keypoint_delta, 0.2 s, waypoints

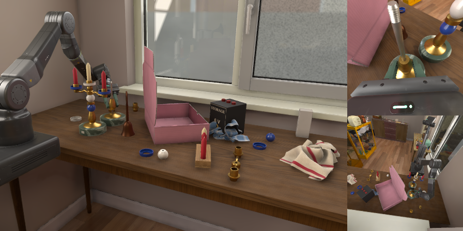R -313 421 1451, 35 67 -66, -88 0 -47, 40. Base. Camera 1373, 0 31 95, 100 -2 0

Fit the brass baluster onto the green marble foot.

R499515500492501495509501504 B500500500
